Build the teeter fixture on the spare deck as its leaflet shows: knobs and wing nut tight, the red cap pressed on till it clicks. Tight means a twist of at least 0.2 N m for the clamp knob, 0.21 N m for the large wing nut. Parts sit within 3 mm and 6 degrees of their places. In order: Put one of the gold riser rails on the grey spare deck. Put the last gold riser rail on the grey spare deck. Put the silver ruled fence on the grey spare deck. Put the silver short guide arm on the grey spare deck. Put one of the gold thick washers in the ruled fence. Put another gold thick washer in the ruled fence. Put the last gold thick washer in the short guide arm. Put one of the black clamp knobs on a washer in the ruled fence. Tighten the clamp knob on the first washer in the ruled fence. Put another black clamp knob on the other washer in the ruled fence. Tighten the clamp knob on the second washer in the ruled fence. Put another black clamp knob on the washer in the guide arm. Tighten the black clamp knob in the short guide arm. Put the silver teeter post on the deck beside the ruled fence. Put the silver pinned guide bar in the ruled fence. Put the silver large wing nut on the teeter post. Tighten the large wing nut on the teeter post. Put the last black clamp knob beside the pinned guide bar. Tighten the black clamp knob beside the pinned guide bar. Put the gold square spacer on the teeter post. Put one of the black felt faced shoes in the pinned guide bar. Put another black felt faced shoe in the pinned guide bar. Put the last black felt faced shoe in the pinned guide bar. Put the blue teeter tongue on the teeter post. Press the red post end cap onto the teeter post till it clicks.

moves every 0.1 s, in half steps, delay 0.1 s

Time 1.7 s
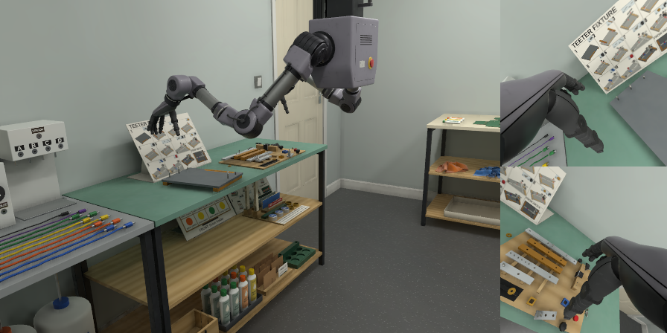C515 R533572798500600500418500558096t515488623i526605624m505606625r484606622l460602603e625561774 L411572666500600500582500442096t515512623i526395624m505394625r484394622l460398603e496560621

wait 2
Rr501490501l500498501
Rr504458494l505476507
Rr505436467l511447495
Rr504447447l512439467
Rr501476456l508460453
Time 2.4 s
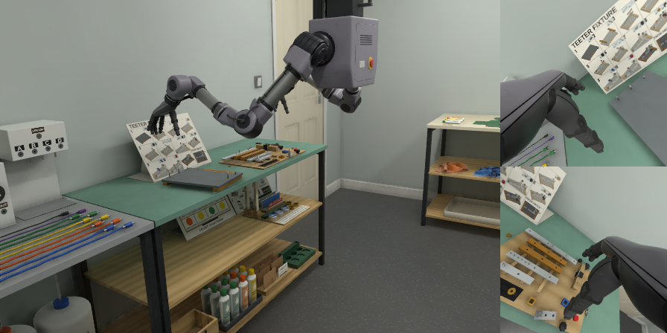C515 R533572798500600500418500558096t515488623i526605624m505606625r488565615l466577610e625561774 L411572666500600500582500442096t515512623i526395624m505394625r484394622l460398603e496560621

Rr500496477l502488464
Rr500499493l499501484
Rr500500495l500501494
R505520502t500503501i500497501m500496500 L517508490
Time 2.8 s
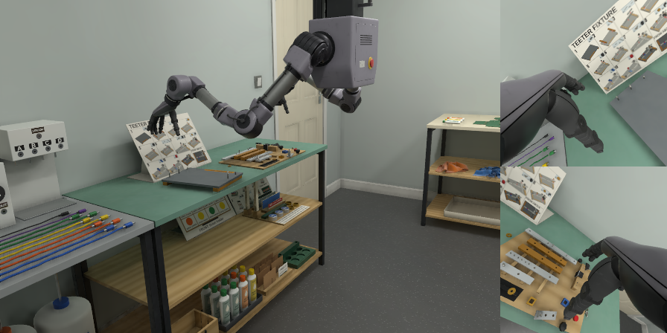C515 R533572798500600500418500558096t515488623i526605624m505606625r489539570l473538563e625561774 L411572666500600500582500442096t515512623i526395624m505394625r484394622l460398603e496560621

R512550507t500507501i499493501m500493500 L545522476
R520576509t500510501i499490501m500490500r500500499 L569536462
R523588512t500511501i499489500m500489500 L579542458
R522588514t500511500i499490500m500489500 L579540458
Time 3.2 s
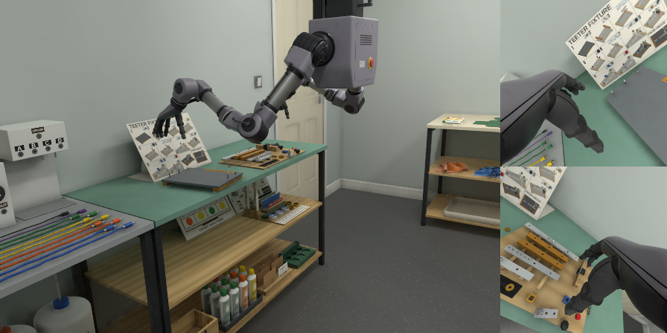C515 R536581799500600500418500558089t515494624i525598626m505600625r489540566l473538560e630562772 L420576661500600500582500442096t515512623i526395624m505394625r484394622l460398603e502564611

R522590514t500511500i499490500m500489500 L582542457
R521580511t500511500i499490500m500489500 L579542458
R518568510t500511500i499490500m500489500 L578542457
R514558508t500511500i499490500m500489500 L580542456
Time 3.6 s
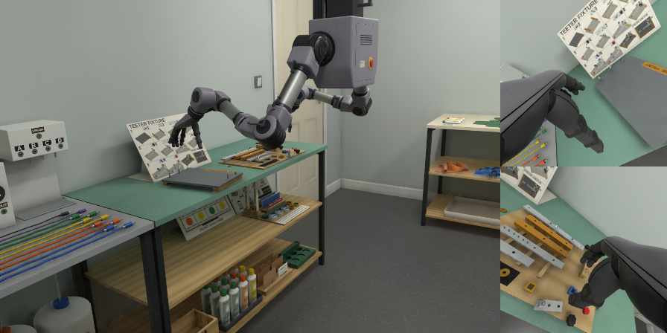C515 R540600802500600500418500558063t515508624i524585626m505586625r489540566l473538560e637565766 L437585652499600500582500442096t515512623i526395624m505394625r484394622l460398603e515563588

R511548505t500510500i499489500m500489500 L580542456
R509530504502502501500t500509500i499493500m500490500 L579540458
Rt500508500i499494500m500495500 L577540459
R502502501t500503500i500496500m500496500 L574538460
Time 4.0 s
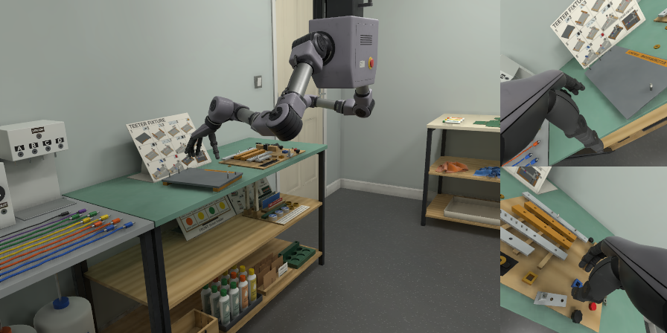C515 R543610803500600500419500558038t515520625i523573626m505572625r489540566l473538560e640566763 L454594643499600500582500442096t515512623i526395624m505394625r484394622l460398603e526550565

Rt500499500i500498500m500499500 L563532466
Rt500504499i500496499m500496499r500500499l500500499 L553526473
Rt500502500i500499500m500499500r500501500 L542522479
Rr500501500 L525514487
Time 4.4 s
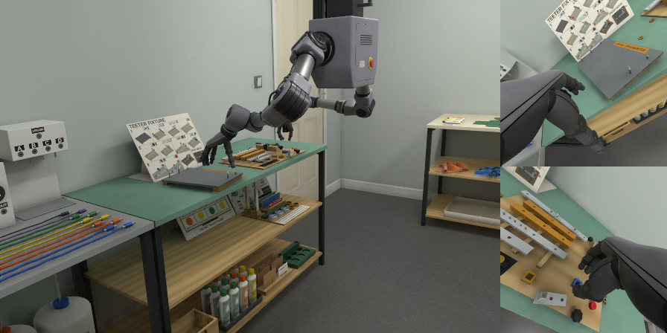C515 R543610803500600500419500558031t515523624i522569626m505569625r489540566l473538560e640566763 L468601635500600500582500442096t515512623i526395624m505394625r484394622l460398603e529533553

Ri500501500m500501500r500500501 L511506494
Rm500501500
hold
hold
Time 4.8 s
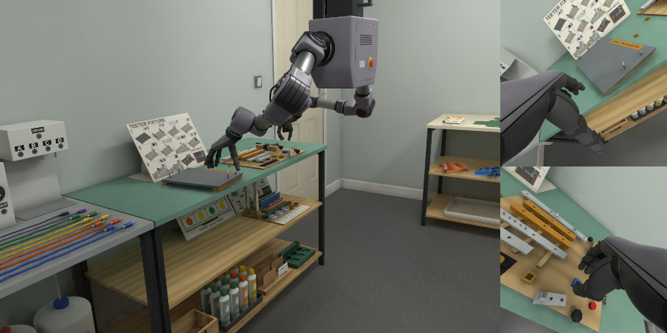C515 R543610803500600500419500558029t515525625i522569625m505569625r489540566l473538559e640566763 L472603634500600500582500442096t515512623i526395624m505394625r484394622l460398603e529529551

hold
hold
R498500499
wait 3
B501501500
B506507500
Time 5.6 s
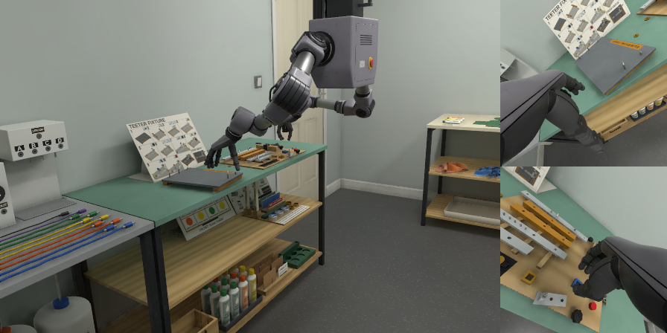C515 R543610803500600500419500558029t515525625i522569625m505569625r489540567l473538559e640566763 L472603634500600500582500442096t515512623i526395624m505394625r484394622l460398603e529529551

B515517500
B525528500
R494500499 B533537500
B538543500
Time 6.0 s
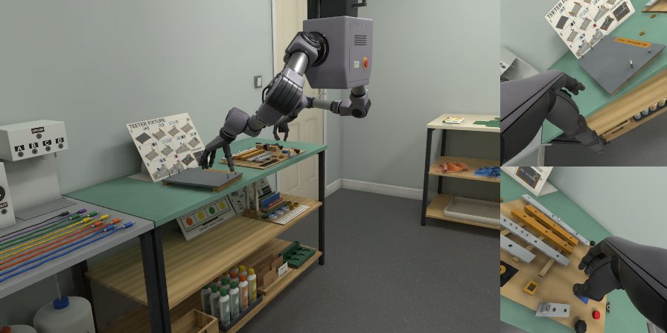C515 R535610801500600500419500558029t515525625i522569625m505569625r489540567l473538559e631566761 L464603632500600500582500442096t515512623i526395624m505394625r484394622l460398603e521529549

B538544500
B537542499
B532536499
B524528500
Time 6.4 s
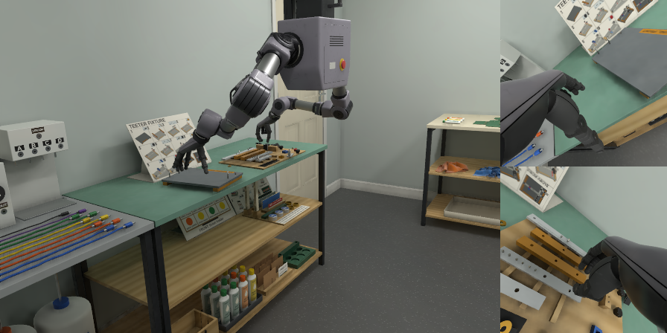C515 R511610796500600500419499558029t515525625i522569625m505569625r489540567l473538559e607566755 L439602626500600500582500442096t515512623i526395624m505394625r484394622l460398603e497529543

B515517500
L504502500
hold
hold
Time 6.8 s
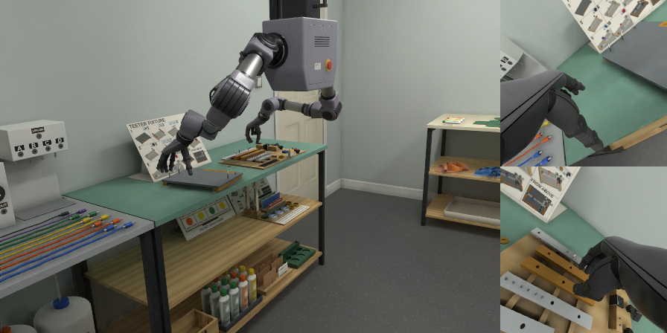C515 R499610793500600500419499559029t515525625i522569625m505569625r489540567l473538559e597566753 L428602624500600500581500442096t515512623i526395624m505394625r484394622l460398603e486529541

hold
hold
hold
R499500497
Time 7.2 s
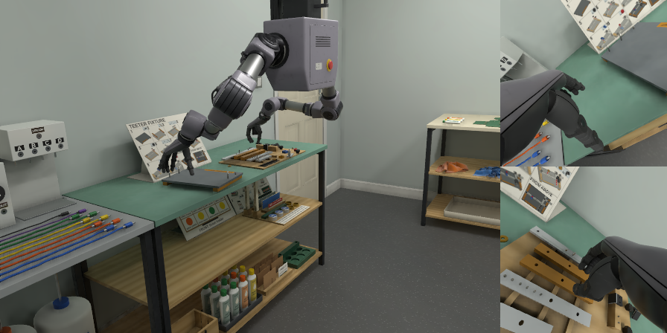C515 R501610793500600500419500559029t515525625i522569625m505569625r489540567l473538559e597566753 L429603624500600500582500442096t515512623i526395624m505394625r484394622l460398603e487529541

R496500494
hold
hold
hold
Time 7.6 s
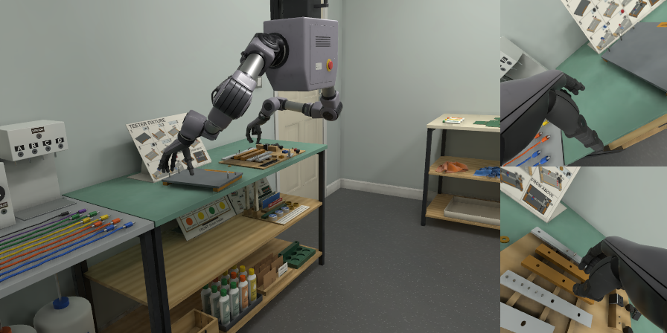C515 R500610793500600500419500559029t515525625i522569625m505569625r489540567l473538559e597567752 L429603624500600500582500442096t515512623i526395624m505394625r484394622l460398603e487529541

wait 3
R503498499
hold
R500500500
hold
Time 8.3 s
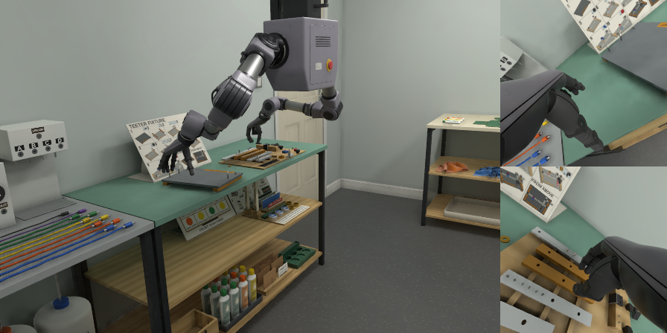C515 R501610793500600501419500559029t515525625i522569625m505569625r489540567l473538559e597566753 L429603624500600500582500442096t515512623i526395624m505394625r484394622l460398603e487529541

hold
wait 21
R500500500498500499500
hold
hold
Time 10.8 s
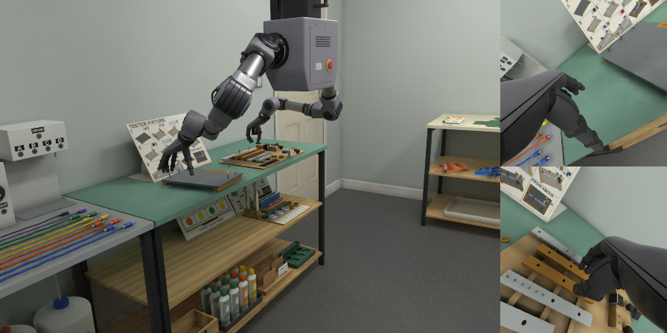C515 R500610793500600500419500559029t515525625i522569625m505569625r489540567l473538559e597567753 L429603624500600500582500442096t515512623i526395624m505394625r484394622l460398603e487529541

hold
R500482500
R500464500
R499452502
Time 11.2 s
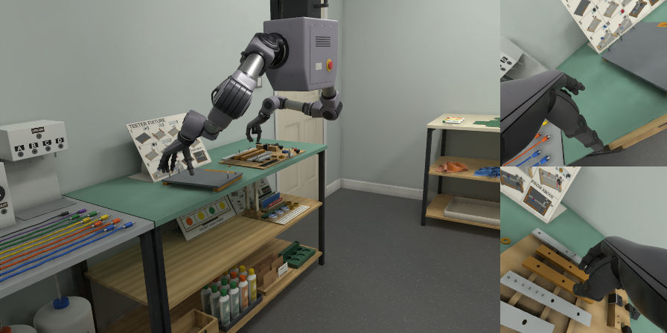C515 R500608792500600500419500558029t515525625i522569625m505569625r489540567l473538559e597566753 L429603624500600500582500442096t515512623i526395624m505394625r484394622l460398603e487529541

R500456500
R500472500
hold
hold
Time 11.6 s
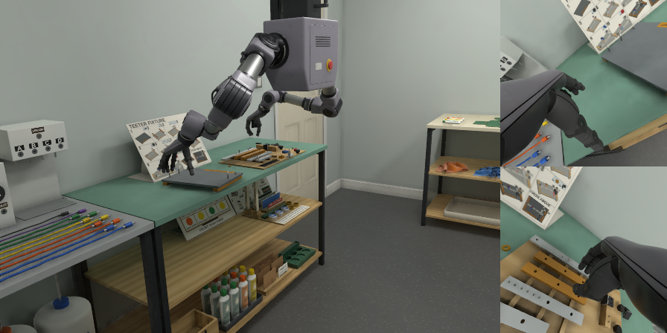C515 R500600793500600500419500559029t515525625i522569625m505569625r489540567l473538559e598563757 L429603624500600500582500442096t515512623i526395624m505394625r484394622l460398603e487529541

hold
R500500500499500502500
R497500497497500503500
R493498490493504506500
R489496484488508512500
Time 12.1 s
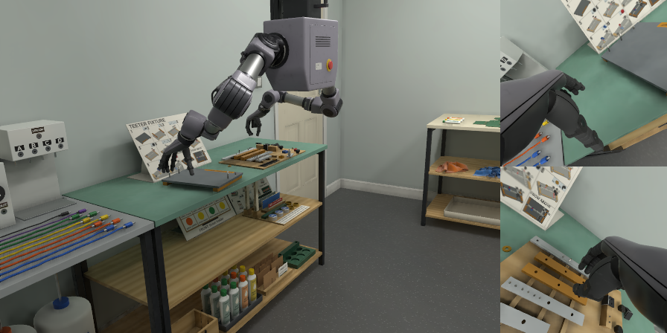C515 R500600792499600499419500559029t515525625i522569625m505569625r489540567l473538559e598563757 L429603624500600500582500442096t515512623i526395624m505394625r484394622l460398603e487529541

R486492477482510516500
R482490472478514521500
R477484468472518525500
R475480463464520528500
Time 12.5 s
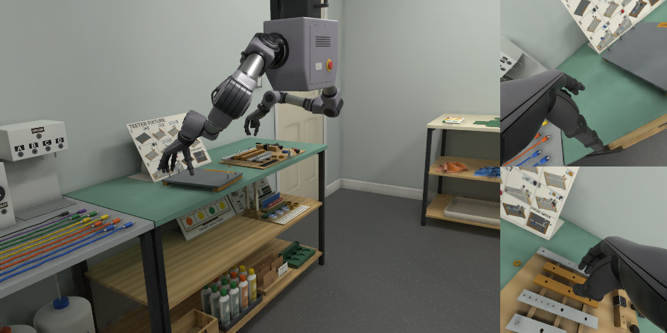C515 R496598787487598487424498565029t515525625i522569625m505569625r489540567l473538559e599563756 L429603624500600500582500442096t515512623i526395624m505394625r484394622l460398603e487529541

R474472460458522532500
R474466460451526533500
R476458461443530536500
R475450463436534537500
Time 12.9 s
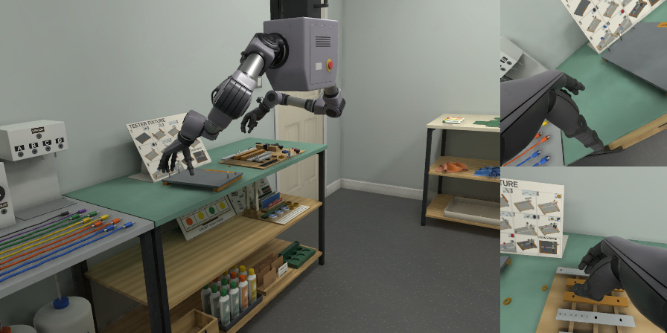C515 R490592778462585463436504576029t515525625i522569625m505569625r489540567l473538559e601563755 L429603624500600500582500442096t515512623i526395624m505394625r484394622l460398603e487529541

R478442471429536537500
R483436479420538537500
R487432490413542539500
R495430502405544537500
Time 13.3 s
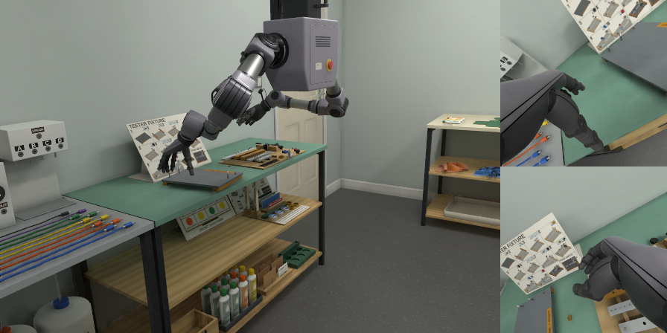C515 R484578771430544443453532582029t515525625i522569625m505569625r489540567l473538559e605563753 L429603624500600500582500442096t515512623i526395624m505394625r484394622l460398603e487529541

R502430516396544538500
R510434533390544537500
R519444546384544536500
R528456556377544536500
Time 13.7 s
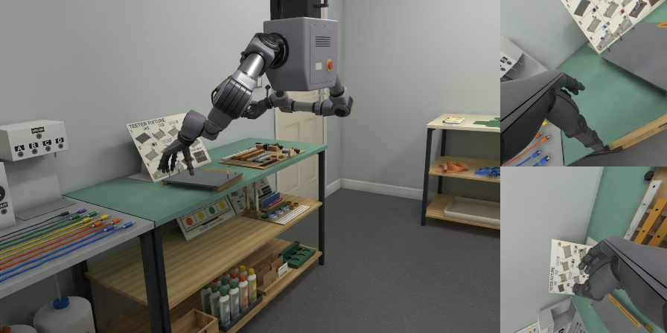C515 R483561774410482461462575554029t515525625i522569625m505569625r489540567l473538559e610562750 L429603624500600500582500442096t515512623i526395624m505394625r484394622l460398603e487529541

R538472567368544538500
R548494571361542539500
R554518565359540537500
R556538557361538538500
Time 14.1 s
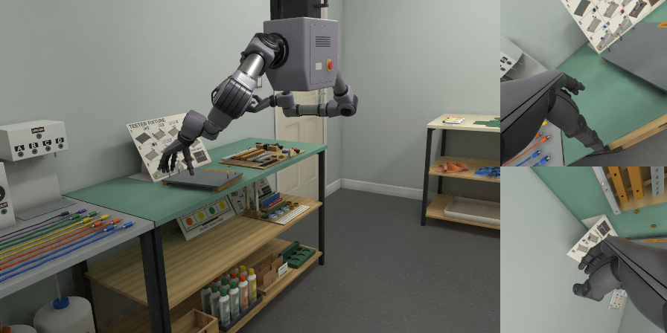C515 R491553791417451527446583487029t515525625i522569625m505569625r489540567l473538559e616561746 L429603624500600500582500442096t515512623i526395624m505394625r484394622l460398603e487529541

R556552546368538538500
R551562538375540537500
R548568536379544537500
R543574541381554537500
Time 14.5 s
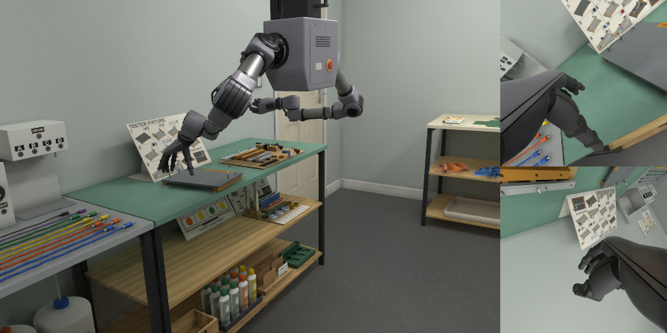C515 R504565804443489581419527447029t515525625i522569625m505569625r489540567l473538559e621562739 L429603624500600500582500442096t515512623i526395624m505394625r484394622l460398603e487529541

R533574539395560530500
R521566531409560524500
R508556521423554517500
R500550511434548511500
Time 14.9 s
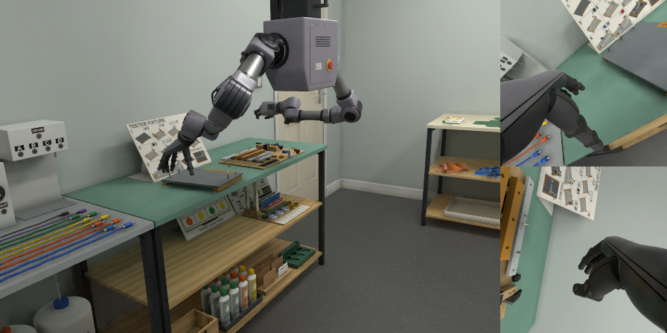C515 R513583812475549584404474486029t515525625i522569625m505569625r489540567l473538559e616568733 L429603624500600500582500442096t515512623i526395624m505394625r484394622l460398603e487529541

R492542499442540507500
R485536489444536504500
R479530482449530502500
R474526474453524503500
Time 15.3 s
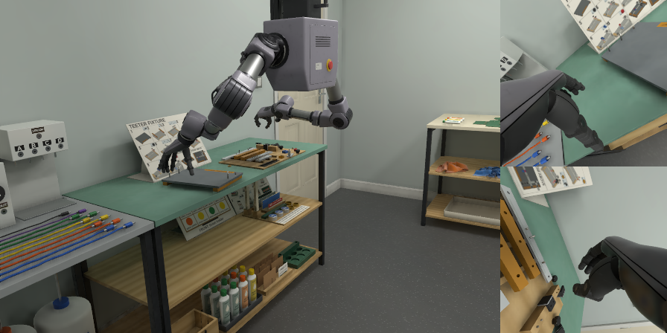C515 R513594811493581558409471529029t515525625i522569625m505569625r489540567l473538559e602574731 L429603624500600500582500442096t515512623i526395624m505394625r484394622l460398603e487529541

R473522466455520502500
R472516464459516499500
R471510466463512499500
R473506466467508501500
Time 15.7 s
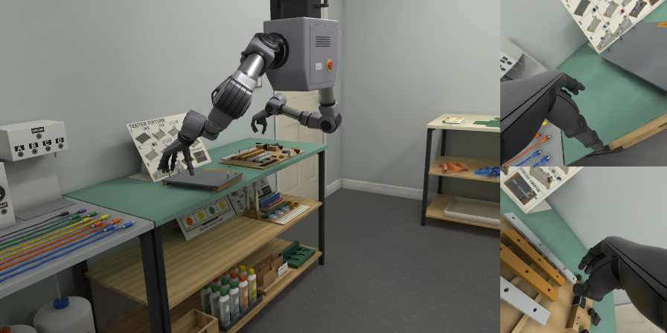C515 R507600803498596528415484551029t515525625i522569625m505569625r489540567l473538559e589578729 L429603624500600500582500442096t515512623i526395624m505394625r484394622l460398603e487529541

R477502468471506501500
R480500471477504499500
R484500478481502498500
R488500484487502499500
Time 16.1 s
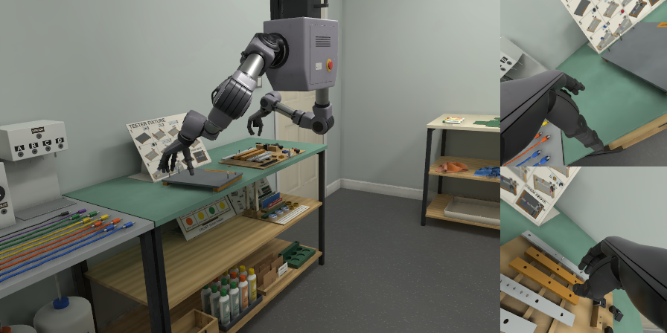C515 R502601795499600507418496557029t515525625i522569625m505569625r489540567l473538559e581579730 L429603624500600500582500442096t515512623i526395624m505394625r484394622l460398603e487529541

R494500489492502499500
R496498494
hold
hold
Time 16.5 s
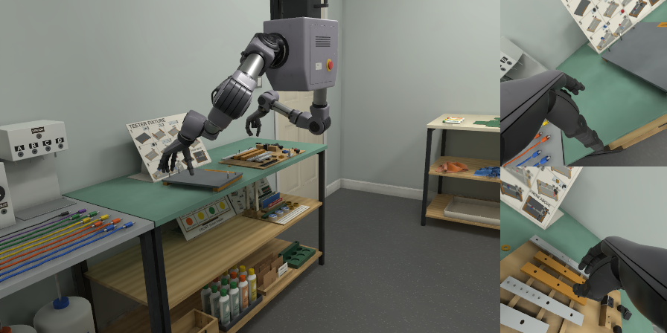C515 R500600793500600500419500559029t515525625i522569625m505569625r489540567l473538559e578579729 L429603624500600500582500442096t515512623i526395624m505394625r484394622l460398603e487529541

R500504500
R501524503500498500500
R501544503
R500548500
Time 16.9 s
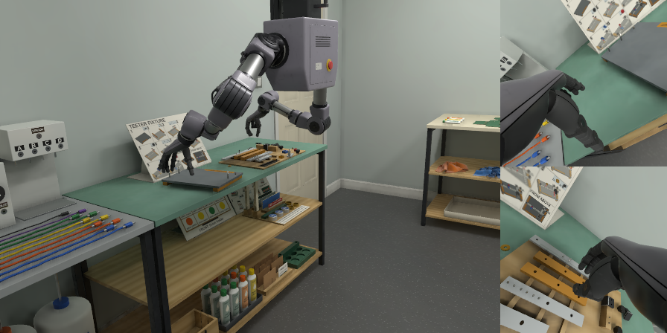C515 R500602793500600500419500558029t515525625i522569625m505569625r489540567l473538559e578580729 L429603624500600500582500442096t515512623i526395624m505394625r484394622l460398603e487529541

R498538499
R500522500
hold
R502502501
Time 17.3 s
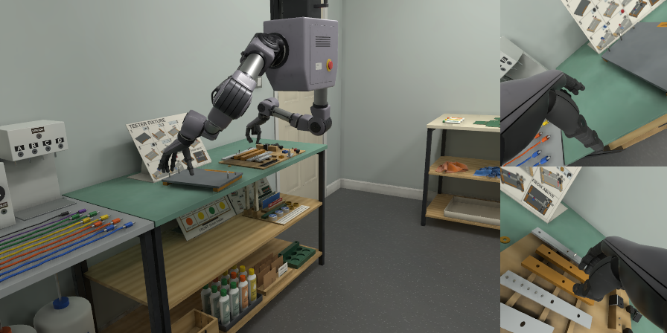C515 R500610793500600500418500558029t515525625i522569625m505569625r489540567l473538559e579580727 L429603624500600500582500442096t515512623i526395624m505394625r484394622l460398603e487529541

hold
R498504499
R494528493
R489554484
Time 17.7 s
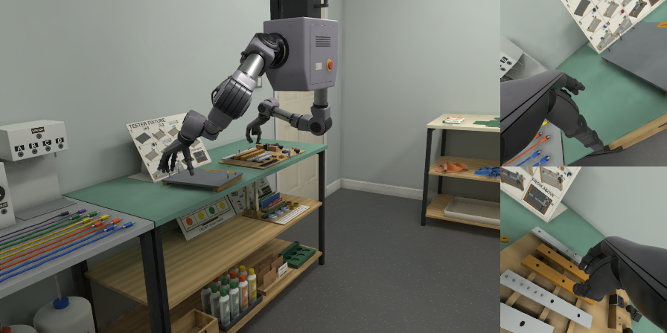C515 R500611793500600500418500558029t515525625i522569625m505569625r489540567l473538559e579580727 L429603624500600500582500442096t515512623i526395624m505394625r484394622l460398603e487529541

R490562483
R494556489
R497542497
R500530500
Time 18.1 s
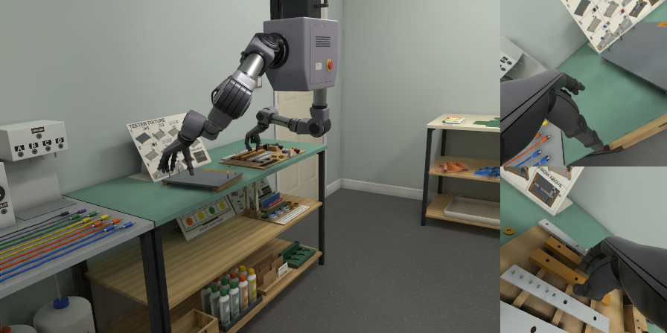C515 R498623790500600500418500558029t515525625i522569625m505569625r489540567l473538559e576581721 L429603624500600500582500442096t515512623i526395624m505394625r484394622l460398603e487529541

R500516500
hold
R501508498498500499500m500504502
hold
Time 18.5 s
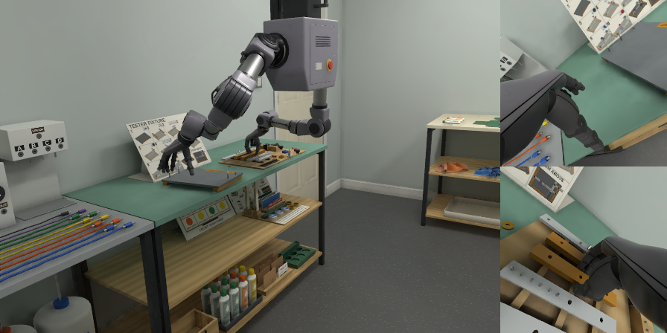C515 R498626790499600501418499558027t515525625i522569625m505566624r489540567l473538559e576581721 L429603624500600500582500442096t515512623i526395624m505394625r484394622l460398603e487529541

Rt500503500i500499500m500502502
Rt500506500i500495500m500498502
Rm500498501
Rt500501500i500495500m500502501
R503506497i500495500
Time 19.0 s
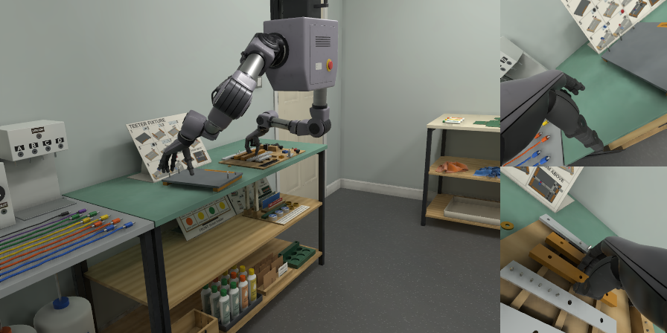C515 R498626790499600501418499558022t515527625i522565625m505564625r489540567l473538559e576581721 L429603624500600500582500442096t515512623i526395624m505394625r484394622l460398603e487529541

Rt500503499i500499500m500501500
Rt501514496i500496498m500495498r500500498l500500499
Rt502524492i499491496m500490496r500500497l500500498
R501500498t503530489i499486495m500486495l500500497
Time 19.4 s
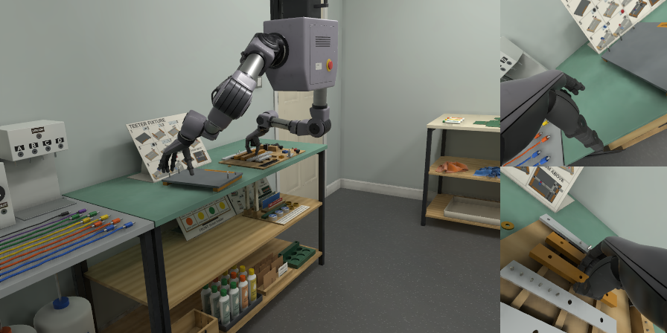C515 R498626790499600501418499558021t515528625i522564625m505564625r489540566l473538559e577581721 L429603624500600500582500442096t515512623i526395624m505394625r484394622l460398603e487529541

R492470499498502499500r500500497
R481436503498506499500r500500497l500500498
R464420508500510500500l500500498
R454428510500510500500r500500497l500500498
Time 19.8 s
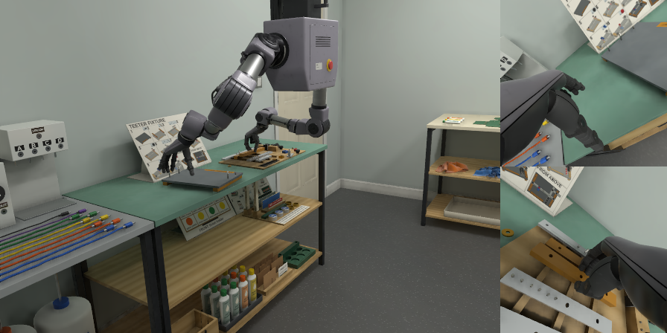C515 R496620790500600500419500559018t515530624i522563625m505563625r489540562l473538556e574581721 L429603624500600500582500442096t515512623i526395624m505394625r484394622l460398603e487529541

R455448509500510500500
R462464507501510498500r500501497l500501498
R479480504
R493492501
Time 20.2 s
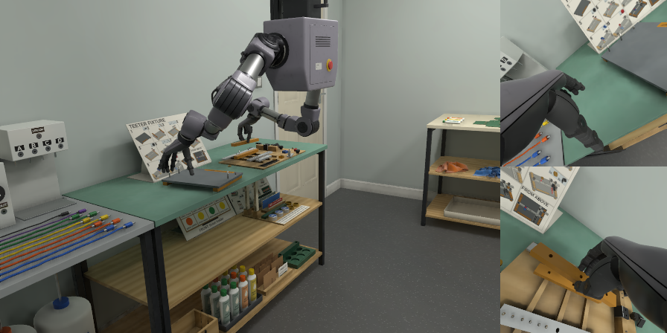C515 R487608792500600500424500565018t515530624i522563625m505563625r489540559l473538554e562580722 L429603624500600500582500442096t515512623i526395624m505394625r484394622l460398603e487529541

Rm500486494r500501498l500501498
hold
hold
Rr500501499l500501499 B500506503
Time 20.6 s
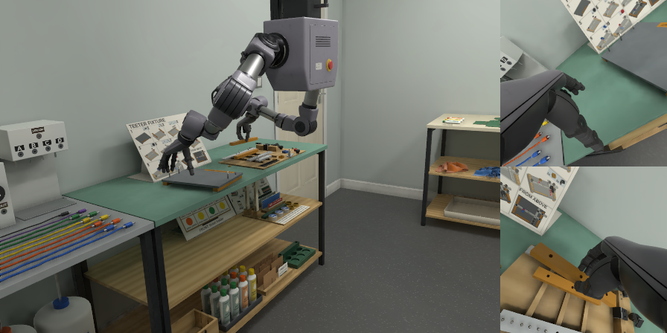C515 R486607792500600501425500566018t515530624i522563625m505563625r488542557l472539551e560580722 L429603624500600500582500442096t515512623i526395624m505394625r484394622l460398603e487529541

B502517509
B503530516
B505541522
B505550527
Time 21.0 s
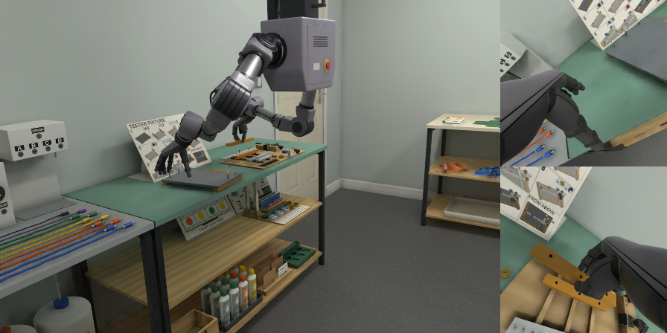C515 R479607786500600501423500564018t515530624i522563625m505563625r488543556l472540551e554580717 L426603616500600500583500444096t515512623i526395624m505394625r484394622l460398603e485529535

B506557531
B506561533
B506564535
B506563534
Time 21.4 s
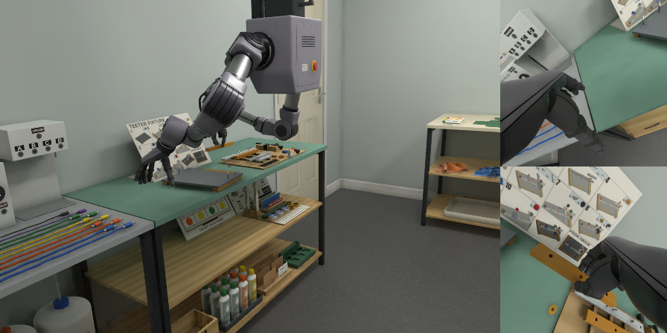C515 R452607760500600501418500557018t515530624i522563625m505563625r488543556l472540550e533580699 L414603587500600500588500452096t515512623i526395624m505394625r484394622l460398603e481529511

B506560533
B505556530
B504548526
B504537520
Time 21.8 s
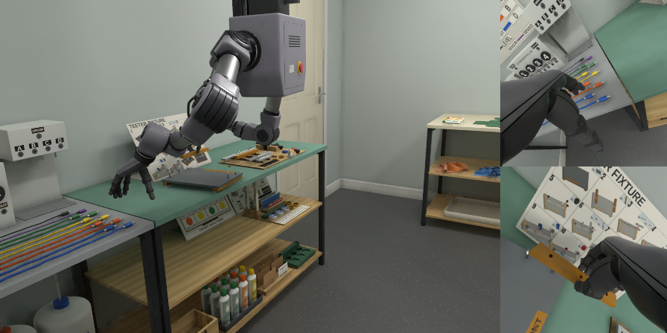C515 R425607729500600501412500548018t515530624i522563625m505563625r488543556l472540550e512580676 L404602552500600500592500461096t515512623i526395624m505394625r484394622l460398603e479529484

B503527515
R498498504499500502500 B502515508
R502498505
hold
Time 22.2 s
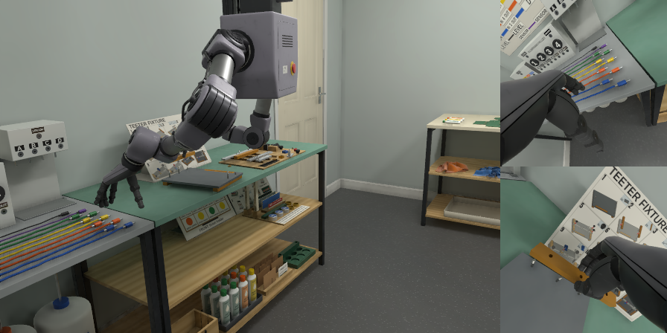C515 R413607713500600500410500544018t515530624i522563625m505563625r488543556l472540550e503580665 L401603536500600500594500465096t515512623i526395624m505394625r484394622l460398603e479529471

hold
hold
hold
hold
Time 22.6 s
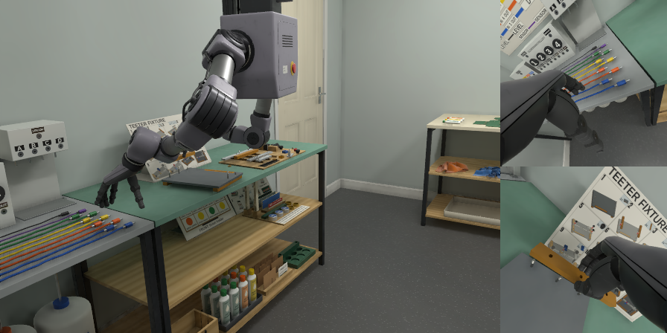C515 R413607714500600500410499544018t515530624i522563625m505563625r488543556l472540550e503580665 L402603537500600500594500465096t515512623i526395624m505394625r484394622l460398603e479529472

hold
R494508484502500501500
R487518470504498502500
R487524470504498502500
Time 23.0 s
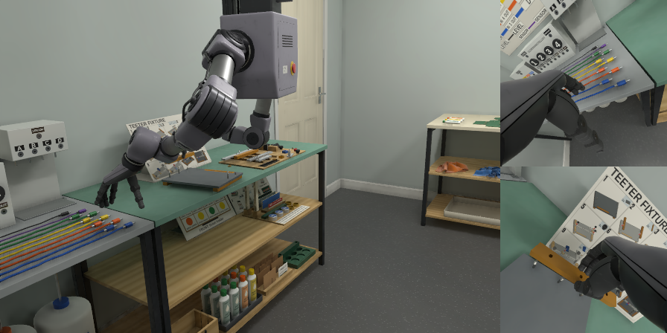C515 R412608712499600501410499544018t515530624i522563625m505563625r488543556l472540550e503580664 L402603537500600500594500465096t515512623i526395624m505394625r484394622l460398603e479529471

R491522481503498503500t504527490m500486493
R496518494
R498516499
hold
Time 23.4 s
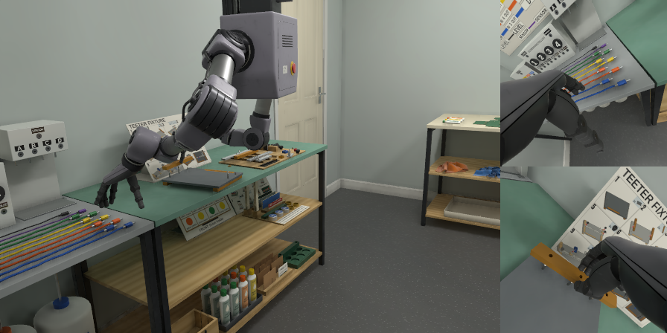C515 R411613708498600503410497543018t515530624i522563625m505563624r488543556l472540550e503580658 L402603536500600500594500465096t515512623i526395624m505394625r484394622l460398603e479529471

R500500500
hold
hold
hold
R499500502498498499500
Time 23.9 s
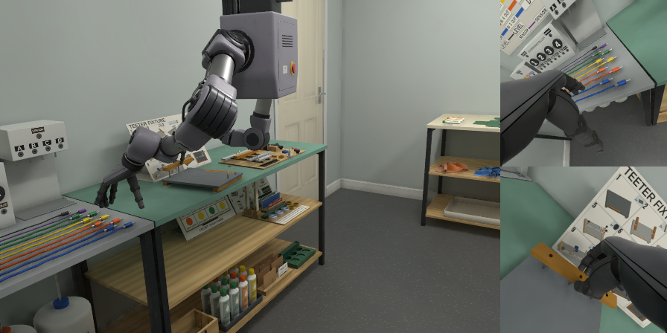C515 R411614708497600503410496543018t515530624i522563625m505563624r488543556l472540550e503580658 L402603536500600500594500465096t515512623i526395624m505394625r484394622l460398603e479529471

R498502504495496496500
R498504504
R499508502498498499500
R501512498
